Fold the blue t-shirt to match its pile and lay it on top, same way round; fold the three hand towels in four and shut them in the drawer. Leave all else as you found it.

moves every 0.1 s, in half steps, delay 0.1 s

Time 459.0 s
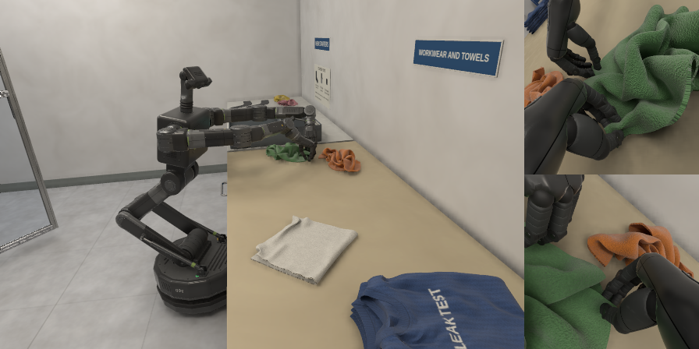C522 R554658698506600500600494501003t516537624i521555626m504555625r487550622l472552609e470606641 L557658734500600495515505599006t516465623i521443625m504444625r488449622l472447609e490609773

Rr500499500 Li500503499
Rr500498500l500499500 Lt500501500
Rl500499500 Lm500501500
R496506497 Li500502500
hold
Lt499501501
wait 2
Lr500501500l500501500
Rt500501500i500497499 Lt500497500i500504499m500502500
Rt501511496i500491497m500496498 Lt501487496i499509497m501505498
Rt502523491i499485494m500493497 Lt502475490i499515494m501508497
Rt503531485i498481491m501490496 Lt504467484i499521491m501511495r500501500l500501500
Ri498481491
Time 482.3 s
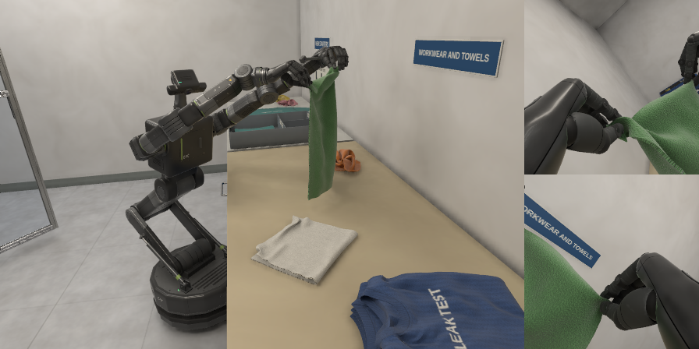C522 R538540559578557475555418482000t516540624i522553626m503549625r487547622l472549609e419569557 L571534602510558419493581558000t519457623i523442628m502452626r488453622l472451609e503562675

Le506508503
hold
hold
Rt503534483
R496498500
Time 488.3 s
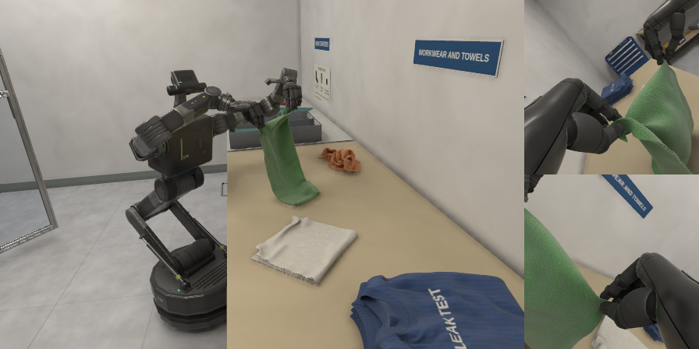C522 R493585594547587486584451477000t516540624i522553627m503549625r487547622l472549609e403572543 L525578637502588452502548588000t519457623i523443628m502452626r488453622l472451609e505594741

R456536536506498515500e502494504 L452534533516506500500t500469484
R453536535505498513500e503494505 L450534534516506500500
R453536535503498514500 L452534533516506500500
R453536535504498516500 L452538533516506500500
R455536534504498516500 L453536535516506500500
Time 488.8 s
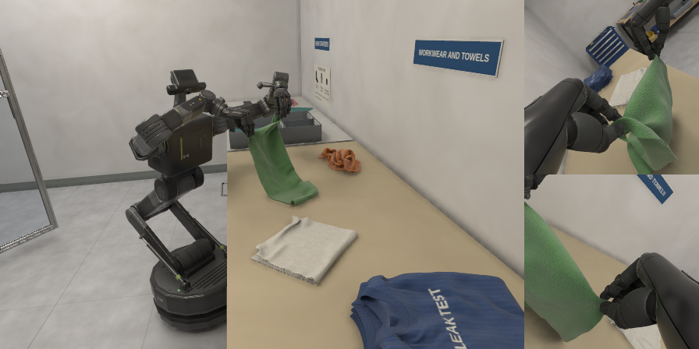C522 R481595603536593490590463477000t516540624i522553627m503549625r487547622l472549609e404571544 L513588646500593464506536593000t520457623i523442628m502452626r488453622l472451609e500596748

R455538534504498516500 L453536535516506500500
R454538537504498516500 L452536533516506500500
R455536534504498516500 L452536533516506500500
R455536534503498514500e515496510 L452534533516506500500
R455536534503498514500e514492513 L452534533513506499500
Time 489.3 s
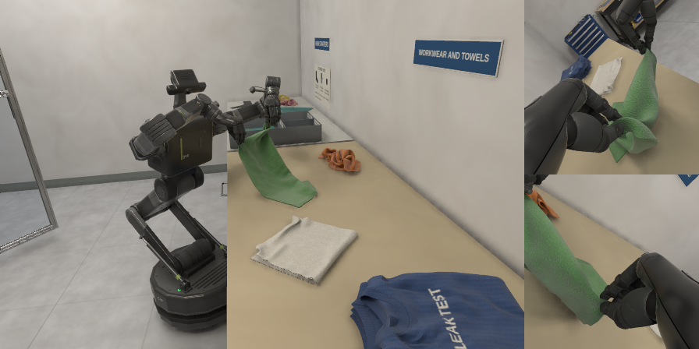C522 R470605612523597494594476477000t516540624i522553627m503549625r487547622l472549609e408571547 L502599656498597477511523597000t520457623i523442628m502452626r488453622l472451609e495598754

R464526526504498511500 L463526525512504500500
R482512512 L481512511t500469483
hold
R497498499
hold
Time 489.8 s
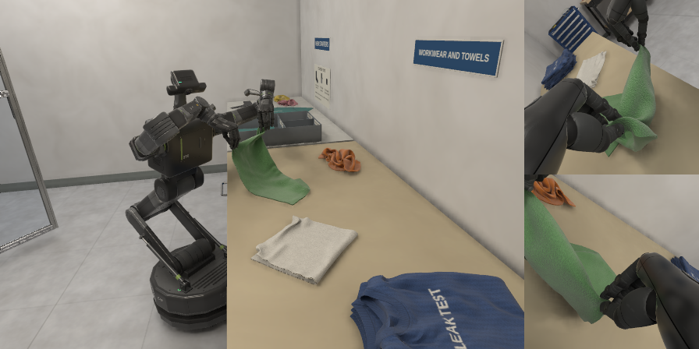C522 R464610617517598496596482478000t516540624i522553627m503549625r487547622l472549609e409570548 L496603660498599483513517598000t520457623i523442628m502452626r488453622l472451609e493600756

hold
R497498499
L498498501
R500500500
hold
R498498501
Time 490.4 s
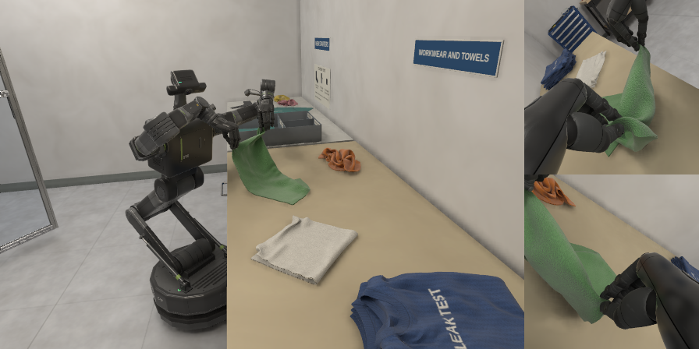C522 R464610617517598496596483478000t516540624i522553627m503549625r487547622l472549609e409570548 L496603660497599483513517598000t520457623i523442628m502452626r488453622l472451609e493600756

L497498499
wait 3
R513476486499502494500 L513476486498508488500
R528454471497504490500 L529454475495514473500
R539442463497504486500 L536442466493518467500
R539444463497502486500 L536444466493518467500e530472459
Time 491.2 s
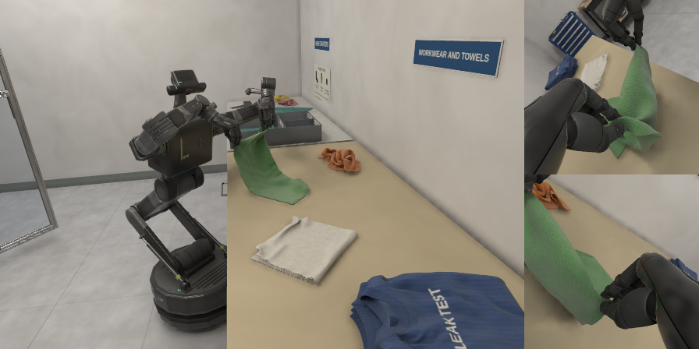C522 R468604614521598495595478477000t516540624i522553627m503549625r487547622l472549609e407569547 L501598657507598481521517596000t520457623i523442628m502452626r488453622l472451609e498597750

R538444465497502486500 L537444468494518469500e524470461
R536444466495504487500 L537442468493516467500
R536444466495504487500 L537444468493516467500
R538442465496504484500 L537444468493518467500
R538444465496504484500 L537446468493518467500
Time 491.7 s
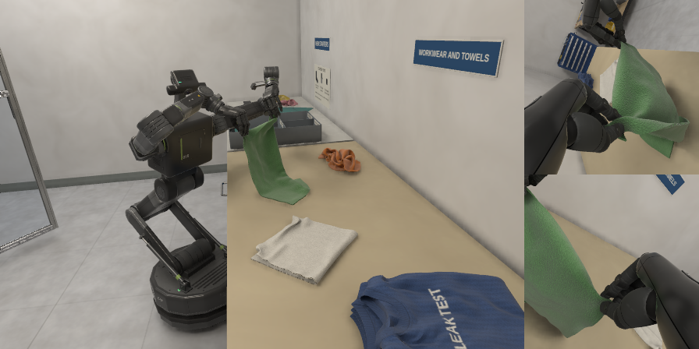C522 R479590605532594491591466475000t516540624i522553627m503549625r487547622l472549609e404568546 L512584648530591473540514591000t520457623i523442628m502452625r488453622l472451609e504590740

R537444464497504486500 L537444468493516467500
R536442466497504486500e495490503 L538444470493516467500
R536444466497504486500e495490503 L538446470493518467500
R536444466496504484500e498490505 L537446468493518467500
R537444464496504484500 L539444467493516467500
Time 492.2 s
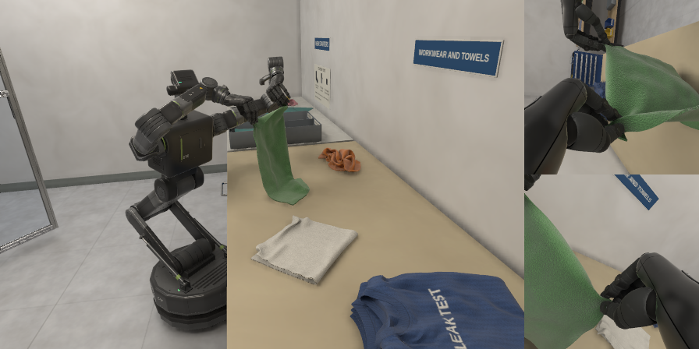C522 R490576596543589487585455473000t516540624i522553627m503549625r487547622l472549609e403565547 L523570640549578462557505582000t520457623i523442628m502452625r488453622l472451609e509584729

R541446462497502486500 L542448464494512472500
R546450459495500487500 L547452461493508474500
R549454457495500487500 L549454460494506476500e506476458
R549454457495500487500 L550454459495506478500e504474457
R548452455498500488500 L549452460495506478500e504472452
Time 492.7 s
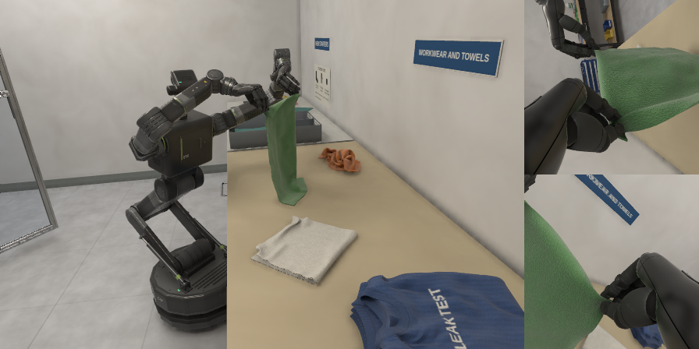C522 R503564585553583483579445474000t516540624i522553627m503549625r487547622l472549609e405566548 L536557630562563453564495577000t520457623i523442628m502452625r488453622l472451609e511578718

R547450456498500488500 L548452458495504478500e503476448
R547450456495500487500 L548452458494504476500e502476446
R548454458495500487500 L550456459494506476500e498478451
R549452457495500487500 L550452459494506476500
R549452457497500486500 L550452459495506478500
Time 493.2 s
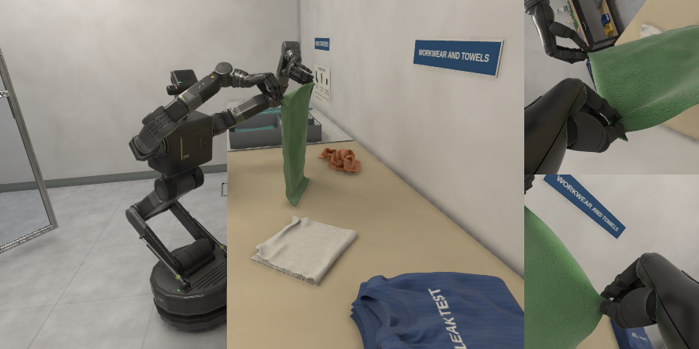C522 R517552574560577480573436476000t516540624i522553627m503549625r487547622l472549609e410565551 L550546619570548447566486574000t520457623i523442628m502453625r488453622l472451609e511572705

R548450458497500486500 L548452458495506478500
R544454460497500486500e524494523 L545456462493504479500
R527468474 L528470476494502485500
hold
R496496502499500498500
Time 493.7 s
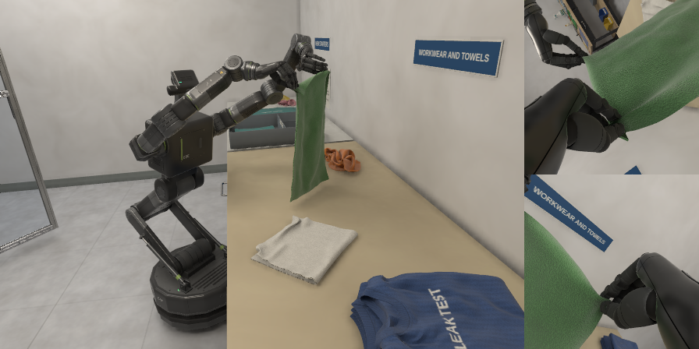C522 R528542565567571479568430478000t516540624i522553627m503549625r487547622l472549609e414564556 L562536610574535442566479572000t520457623i523442628m502453625r488453622l472451609e508566693

hold
R495498498
hold
hold
hold
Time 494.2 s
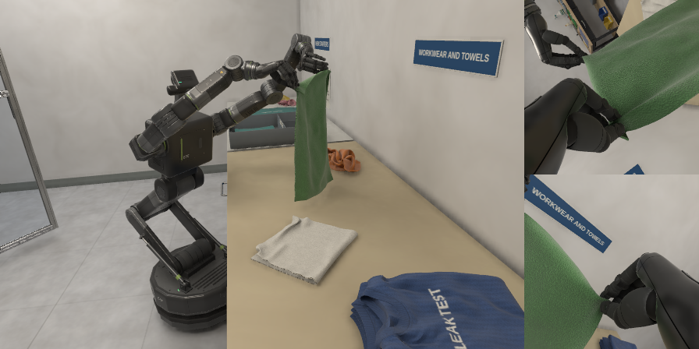C522 R528542565567571478567429478000t516540624i522553627m503549625r487547622l472549609e414564556 L562536610574535442566479572000t520457623i523442628m502453625r488453622l472451609e509566694

L496496500
hold
hold
hold
hold
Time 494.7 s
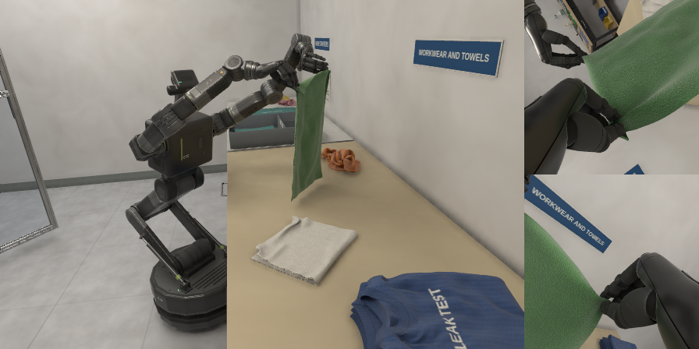C522 R528542566567571478567429478000t516540624i522553627m503549625r487547622l472549609e414564556 L561536610574535442566479572000t520457623i523442628m502453625r488453622l472451609e508566694

hold
hold
hold
hold
hold
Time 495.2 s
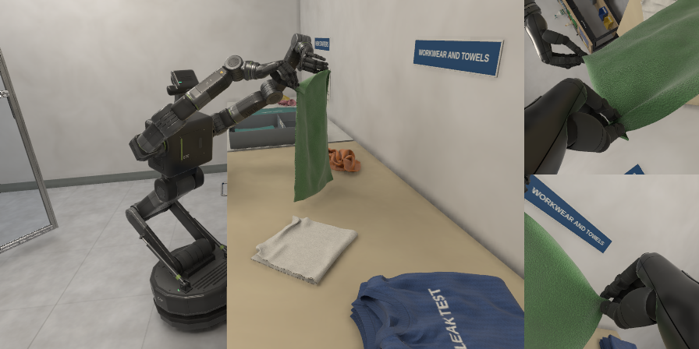C522 R528542566567571478567429478000t516540624i522553627m503549625r487547622l472549609e414564556 L561536610574535442566479572000t520457623i523442628m502453625r488453622l472451609e508566694

hold
hold
hold
hold
hold
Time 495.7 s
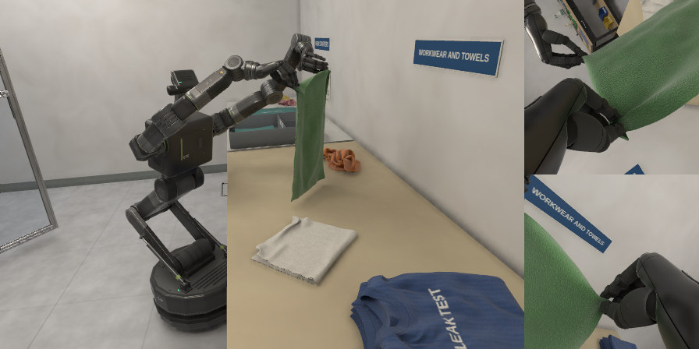C522 R528542566567571478567429478000t516540624i522553627m503549625r487547622l472549609e414564556 L561536610574535442566479572000t520457623i523442628m502453625r488453622l472451609e508566694

hold
hold
hold
hold
hold
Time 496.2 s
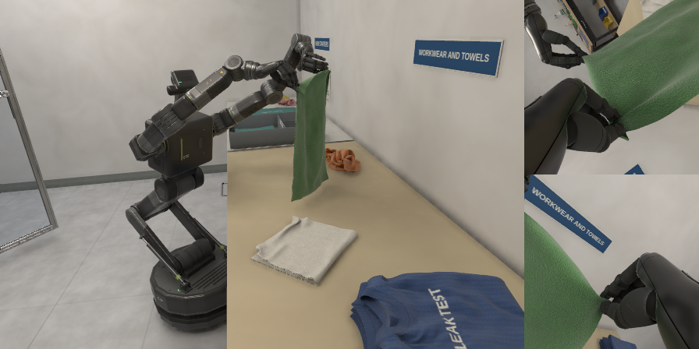C522 R528542566567571478567429478000t516540624i522553627m503549625r487547622l472549609e414564556 L561536610574535442566479572000t520457623i523442628m502453625r488453622l472451609e508566694

hold
hold
hold
hold
hold
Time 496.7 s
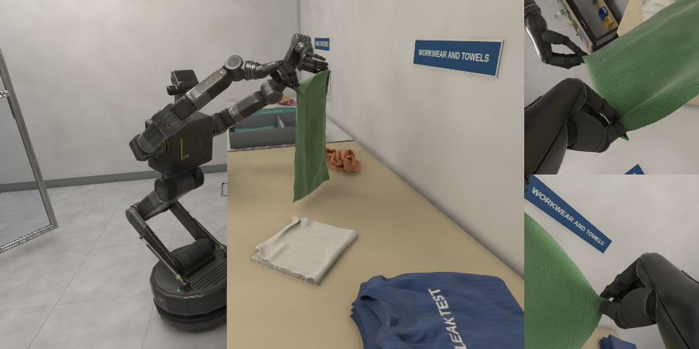C522 R528542566567571478567429478000t516540624i522553627m503549625r487547622l472549609e414564556 L561536610574535442566479572000t520457623i523442628m502453625r488453622l472451609e508566694

hold
hold
hold
hold
hold
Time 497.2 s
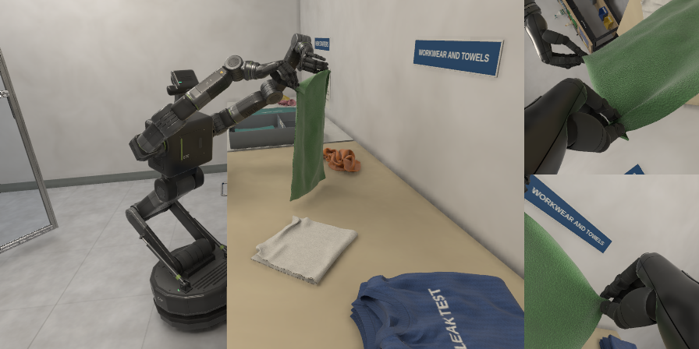C522 R528542566567571478567429478000t516540624i522553627m503549625r487547622l472549609e414564556 L561536610574535442566479572000t520457623i523442628m502453625r488453622l472451609e508566694

hold
hold
R494500501 L494500501
R482514512 L482514512502500499500
R468532524 L467532523503500501500
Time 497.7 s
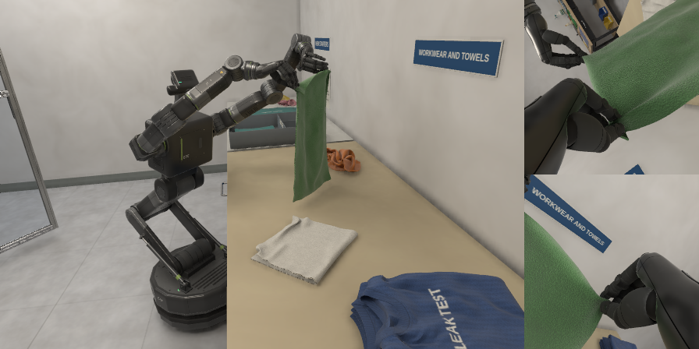C522 R527542566567571478567429478000t516540624i522553627m503549625r487547622l472549609e414565555 L561537611574535442566479572000t520457623i523442628m502453625r488453622l472451609e509568695

R460542531 L457540530
R458542532 L457542530502500504500
R459542529 L457542530
R459542529 L459542529502500504500
R457542530501500506500e481506483 L457540530503500505500e498526551
